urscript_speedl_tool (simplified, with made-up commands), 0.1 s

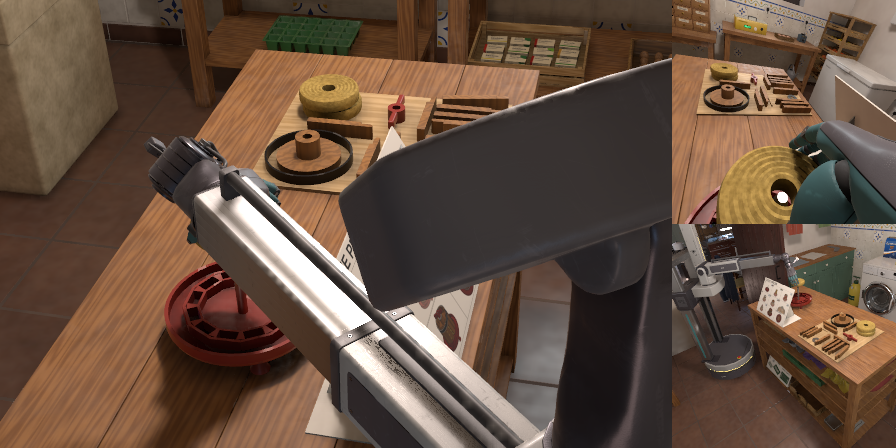R -201 923 1312, -23 93 30, 78 -2 63, 93, tips 14 -20 117, 21 112 114, 4 113 119, -13 110 116, -28 103 97. Base. Camera 1137, -3 58 81, 100 5 0

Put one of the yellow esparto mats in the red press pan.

speedl(in_tool([-0.051, 0.002, 0.126, 0.00, 0.00, 0.00]), a=5)
rq_move(0)
set_thumb([0.000, 0.000, 0.000])
set_index([0.000, 0.000, 0.000])
set_middle([0.000, 0.000, 0.000])
set_ring([0.000, 0.000, 0.000])
set_little([0.000, 0.000, 0.000])
set_base([0.000, 0.000, 0.00])
